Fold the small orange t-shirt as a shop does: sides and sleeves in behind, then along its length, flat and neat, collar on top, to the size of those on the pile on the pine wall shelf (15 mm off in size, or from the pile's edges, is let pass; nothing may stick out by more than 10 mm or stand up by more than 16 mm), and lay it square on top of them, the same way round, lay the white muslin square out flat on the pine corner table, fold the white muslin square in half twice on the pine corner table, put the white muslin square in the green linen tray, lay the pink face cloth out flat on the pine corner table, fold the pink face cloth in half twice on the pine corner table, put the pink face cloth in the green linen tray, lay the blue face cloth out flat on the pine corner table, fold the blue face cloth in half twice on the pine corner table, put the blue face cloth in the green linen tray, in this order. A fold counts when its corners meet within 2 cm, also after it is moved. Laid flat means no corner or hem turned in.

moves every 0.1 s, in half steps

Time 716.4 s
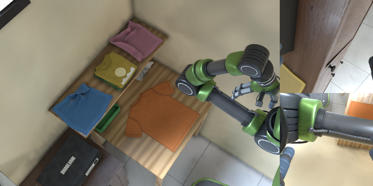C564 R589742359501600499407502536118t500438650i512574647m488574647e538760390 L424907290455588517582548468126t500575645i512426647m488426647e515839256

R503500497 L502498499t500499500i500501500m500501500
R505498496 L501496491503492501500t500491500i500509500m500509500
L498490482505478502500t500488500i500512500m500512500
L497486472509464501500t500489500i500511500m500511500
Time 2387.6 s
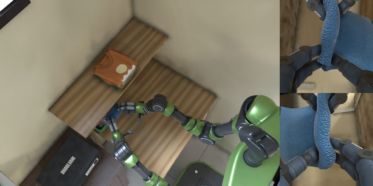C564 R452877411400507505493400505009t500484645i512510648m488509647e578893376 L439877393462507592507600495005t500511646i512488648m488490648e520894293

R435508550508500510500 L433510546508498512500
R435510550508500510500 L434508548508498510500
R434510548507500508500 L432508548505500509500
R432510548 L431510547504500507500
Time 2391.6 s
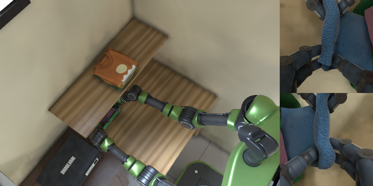C564 R419896434401511505489401508009t500484645i512510648m488509647e550873393 L407896416462511592511599492005t500511646i512488648m488490648e494874313

R518502490495500491500 L517502488494500489500
R518502490492500490500 L517502488492500490500
R516502490492500490500 L517504488492500490500
R516502490492500490500 L515502489493500492500
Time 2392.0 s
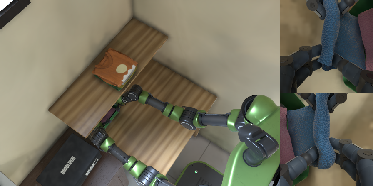C564 R421897432401516505484402511009t500484645i512510648m488509647e551874392 L409897415463517591516598488005t500511646i512488648m488490648e495875312

R512502492 L511502490496500493500
L506500494
hold
hold
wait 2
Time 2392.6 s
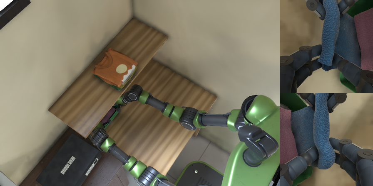C564 R422897432402519504482403513009t500483645i512510648m488509647e551875392 L410898414463519591518597487005t500511646i512488648m488490648e495876312

hold
R509500495496500495500 L507500496496500495500
R514502491494500489500 L512502492493500492500
R518504490491500486500 L515504489492500488500
R518506490491500486500 L517506488489500487500
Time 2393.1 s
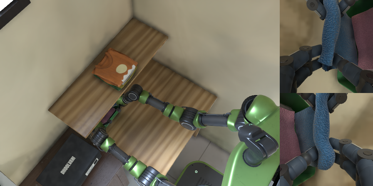C564 R424898431403523504478404515009t500483645i512510648m488509647e551875392 L411898413464523591522596484005t500511646i512488648m488490648e495876312

R516508490491500486500 L515506489489500485500
R514506491491500486500 L514506491489500485500
R513508494491500486500 L512506492491500486500
R511506494491500486500 L510508492492500488500
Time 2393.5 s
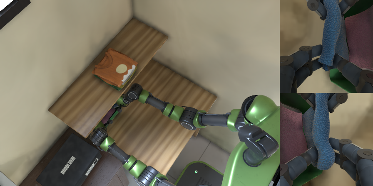C564 R426900429405530503471406520009t500483645i512509648m488509647e551874392 L413900412466530589529593479005t500511646i512489647m488490648e495875312

R511508494492500488500 L510508492492500488500
R509506495492500488500 L508508493492500488500
R509504495
L505502496
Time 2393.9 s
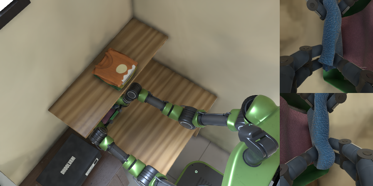C564 R427901429407536501465409524009t500483646i512509648m488509647e550873393 L414901411468536588535591475005t500512646i512489647m488490648e494874313

hold
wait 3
R502500499
hold
hold
